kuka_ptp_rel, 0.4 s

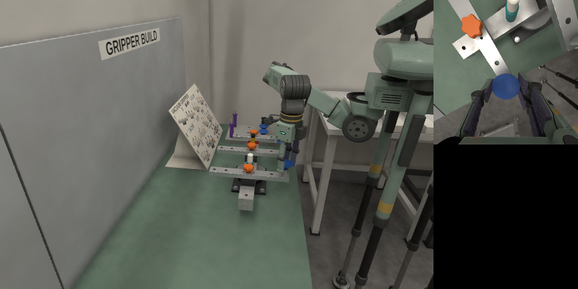R joints 13 112 -70 118 -61 96 131, 456 304 186, 1 0 -100, -34 -94 0, 47. Torso joints 611. Base. Camera 389 1102 644, 31 -84 -45, -94 -35 -1

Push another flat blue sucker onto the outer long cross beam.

PTP_REL {A1 0.03, A2 -0.12, A3 -0.48, A4 0.25, A5 -0.29, A6 -0.41, A7 -0.03}
GRIP(36.1)
